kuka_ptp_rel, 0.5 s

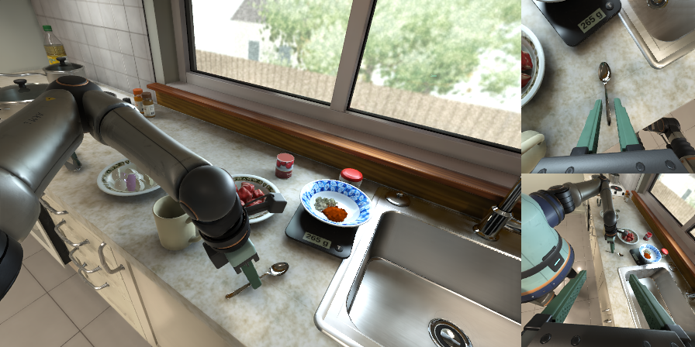R joints 95 43 -48 99 -51 90 -34, 359 -80 361, -10 74 -66, 96 24 13, 80. L joints 107 75 -114 140 69 -77 -108, 352 275 40, 31 4 -95, 8 -100 -2, 22. Torso joints 361. Camera 218 19 456, 39 73 -56, 90 -44 6

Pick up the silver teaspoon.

R: PTP_REL {A1 -0.01, A2 -0.04, A3 -0.03, A4 -0.07, A5 -0.03, A6 0.01, A7 -0.04}
L: PTP_REL {A1 -4.19, A2 -0.73, A3 -2.31, A4 -0.65, A5 -6.08, A6 2.70, A7 1.97}
